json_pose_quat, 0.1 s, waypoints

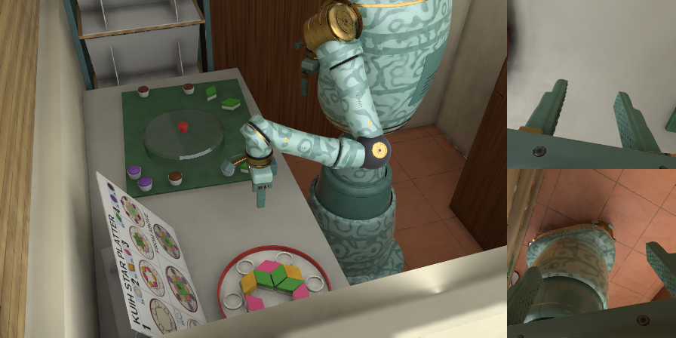R 294 -175 -7, 0 1 -100, 0 -100 -1, 110. L 85 503 85, -1 1 -100, 71 -70 -1, 51. Base. Camera -429 1288 1034, 41 -61 -67, -83 -56 0
{"right": {"position": [0.294, -0.175, -0.007], "rotation": [0.006, -1.000, 0.001, -0.002], "gripper": 0.110}, "left": {"position": [0.085, 0.503, 0.085], "rotation": [0.007, -0.923, -0.385, 0.001], "gripper": 0.051}, "base": [0.000, 0.000, 0.000]}

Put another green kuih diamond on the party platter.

{"right": {"rotation": [0.000, -1.000, 0.000, 0.000]}, "left": {"position": [0.106, 0.481, 0.088], "rotation": [-0.001, -0.937, -0.350, -0.001]}}
